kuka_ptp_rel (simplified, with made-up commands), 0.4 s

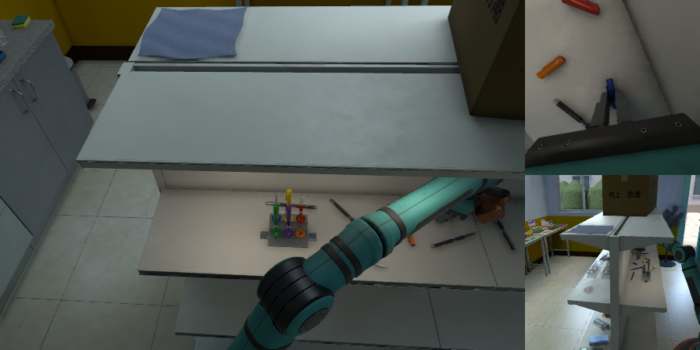R joints 22 29 62 9 96 52, 860 -288 15, -6 19 -98, 96 29 0, 12. Base. Camera 69 -292 923, 53 41 -74, 58 -82 -4

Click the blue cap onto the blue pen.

PTP_REL {A1 -1.18, A2 -4.77, A3 4.50, A4 -12.05, A5 -2.98, A6 3.74}
GRIP(0.4)
